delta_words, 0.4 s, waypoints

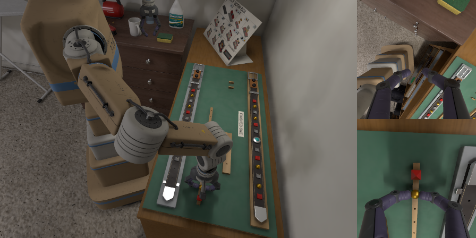R 113 736 298, 0 100 0, -98 0 20, 13, tips 0 -18 130, 0 12 130. L -126 544 1060, 0 100 0, 95 0 31, 25, tips 0 21 146, 0 -20 147. Base. Camera 757, 3 76 65, 100 -4 0

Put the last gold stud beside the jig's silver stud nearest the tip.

R left 8 up 20 away 6 close 13t500503498i500495498 L right 0 tipaway 0 close 1t500500500i500500500 B500500500
